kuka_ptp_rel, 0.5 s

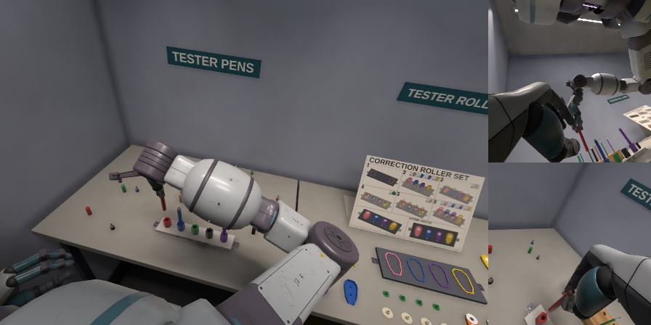R joints 84 34 -67 132 40 -88 58, 571 45 1043, 8 4 -100, 89 44 9, 0, tips 21 43 153, 24 70 155, 8 56 79. L joints -36 9 16 137 147 -50 -123, 293 177 966, 78 -57 -26, -21 15 -97, 30, tips 22 -33 154, 30 -83 155, 6 -84 154. Torso joints 487. Base. Camera 74 -304 1598, 79 13 -60, 23 -97 8

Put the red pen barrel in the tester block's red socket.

R: PTP_REL {A1 -0.66, A2 -0.14, A3 -0.81, A4 -0.40, A5 -1.10, A6 -0.16, A7 0.68}
L: PTP_REL {A1 0.00, A2 0.00, A3 -0.02, A4 -0.07, A5 -0.01, A6 -0.01, A7 -0.01}
L: GRIP(29.8)
